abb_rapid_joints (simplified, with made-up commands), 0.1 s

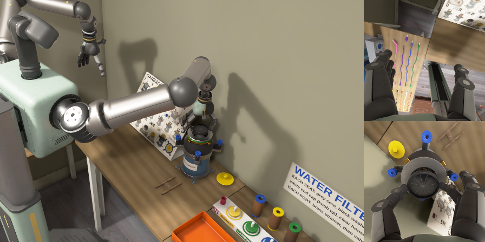R joints 122 45 -128 85 -76 23 -8, 582 -370 260, 1 1 -100, -69 72 0, 65, tips 0 -44 145, 23 78 145, 0 38 146, -23 77 145. L joints 140 41 -125 114 -76 33 -114, 477 236 348, 0 0 -100, 0 -100 0, 126, tips 0 76 145, 23 -74 147, 0 -74 147, -23 -74 147. Torso joints 771. Base. Camera -437 -1032 1201, 64 48 -60, 64 -76 7
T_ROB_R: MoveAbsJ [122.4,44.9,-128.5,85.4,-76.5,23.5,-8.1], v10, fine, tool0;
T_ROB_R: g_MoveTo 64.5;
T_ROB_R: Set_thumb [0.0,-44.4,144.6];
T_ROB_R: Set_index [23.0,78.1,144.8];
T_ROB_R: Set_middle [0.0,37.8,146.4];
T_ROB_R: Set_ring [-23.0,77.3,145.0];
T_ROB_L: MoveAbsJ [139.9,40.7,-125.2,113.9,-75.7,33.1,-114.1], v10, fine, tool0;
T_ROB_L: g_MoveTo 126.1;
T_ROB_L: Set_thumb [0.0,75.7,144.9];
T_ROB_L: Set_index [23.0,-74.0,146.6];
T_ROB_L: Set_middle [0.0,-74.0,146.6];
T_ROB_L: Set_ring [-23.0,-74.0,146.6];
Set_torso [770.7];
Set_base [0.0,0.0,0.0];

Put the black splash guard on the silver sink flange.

T_ROB_R: MoveAbsJ [122.2,45.2,-128.4,85.3,-76.2,23.7,-8.4], v20, fine, tool0;
T_ROB_R: g_MoveTo 49.7;
T_ROB_R: Set_thumb [0.0,-34.5,144.1];
T_ROB_R: Set_index [23.0,77.8,145.0];
T_ROB_R: Set_middle [0.0,24.3,144.3];
T_ROB_R: Set_ring [-23.0,77.4,144.9];
